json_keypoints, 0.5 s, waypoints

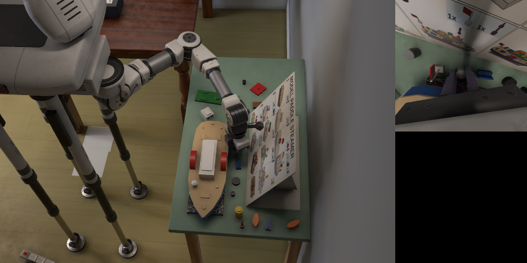R 679 -29 21, 0 0 -100, 50 -86 0, 21. Base. Camera 736 -1012 1528, -12 57 -81, 99 10 -7
{"arm": {"points": [679.1, -29.8, 141.3, 668.9, -11.6, 21.3, 689.7, -47.3, 21.3]}, "base": [0.0, 0.0, 0.000]}

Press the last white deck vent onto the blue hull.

{"arm": {"points": [686.5, -50.1, 186.1, 678.1, -37.1, 66.1, 695.0, -62.8, 66.1]}, "base": [0.1, -0.1, 0.000]}
